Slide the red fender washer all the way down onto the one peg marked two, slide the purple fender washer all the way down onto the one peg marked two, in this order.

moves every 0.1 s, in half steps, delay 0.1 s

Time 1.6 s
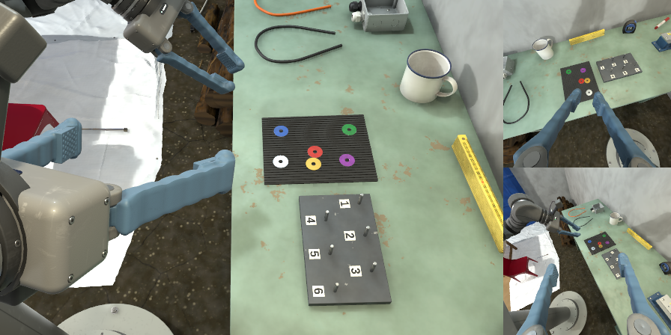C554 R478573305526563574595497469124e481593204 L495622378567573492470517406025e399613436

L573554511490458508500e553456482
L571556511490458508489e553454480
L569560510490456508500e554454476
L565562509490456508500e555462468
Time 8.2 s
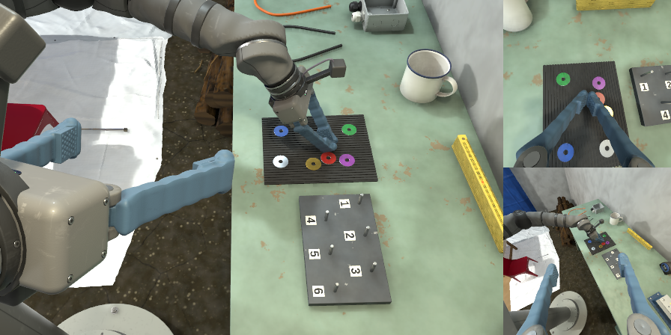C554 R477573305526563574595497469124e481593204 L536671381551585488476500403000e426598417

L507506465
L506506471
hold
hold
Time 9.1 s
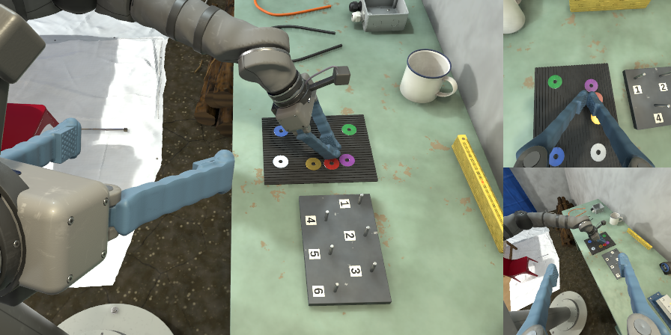C554 R478573305526563574595497469124e481593204 L537671377551585487476500403000e427598414

L503506507
L502508492
L504506480
L504506470
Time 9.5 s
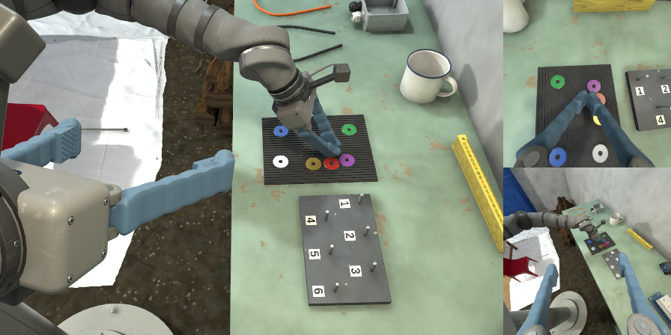C554 R477573305526563574595497469124e481593204 L537671378552585488478500402000e427599414

L505506464
L506508473
L504508482
hold
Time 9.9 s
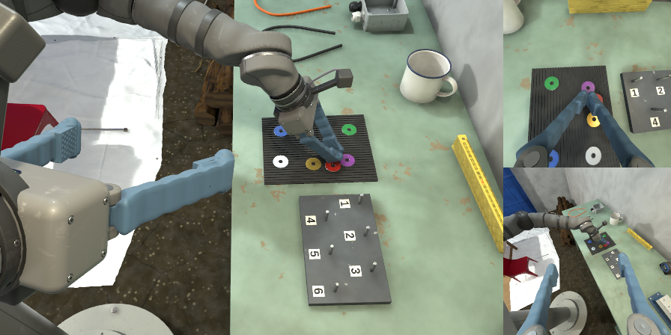C554 R477573305526563574595497469124e481593204 L538671374552585488478500403000e429599412

hold
hold
L492502509500502500500
L486498520
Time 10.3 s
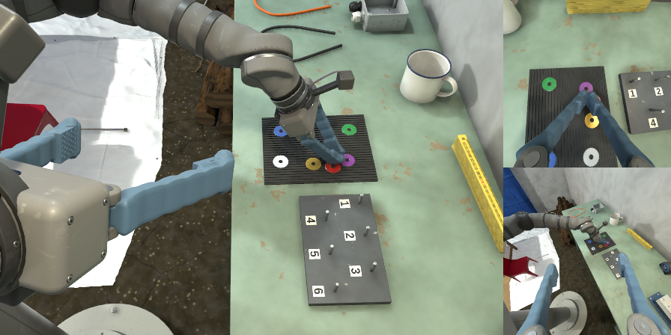C554 R478573305526563574595497469124e481593204 L538671374552585488477500403000e429599412

L485502522
L493508513
L501508494
L508506483
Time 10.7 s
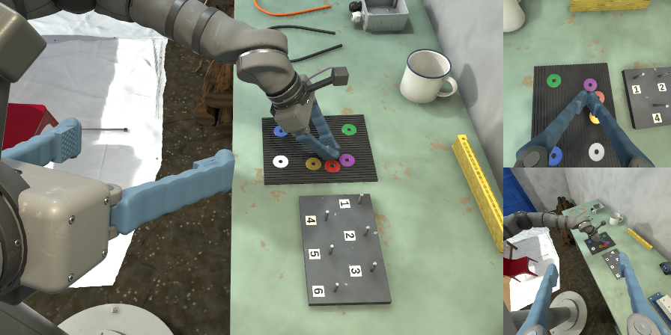C554 R477573305526563574595497469124e481593204 L537671376552585488477500403000e427599415

L509506475
L510506469500502500500
L510508469
L510508469
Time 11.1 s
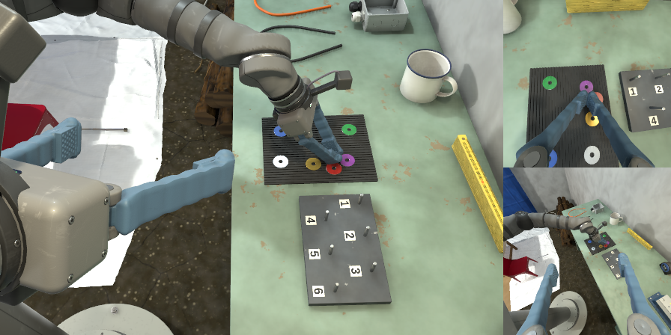C554 R477573305526563574595497469124e481593204 L538671373552585488477500403000e428599413

hold
hold
L502510492
hold
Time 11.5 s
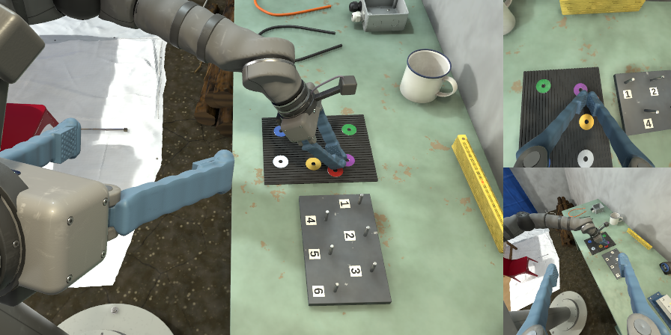C554 R477573305526563574595497469124e481593204 L539671371552585488476500403000e430599410

hold
L500498498
L498486502
L489482506
L480482510
L480492508
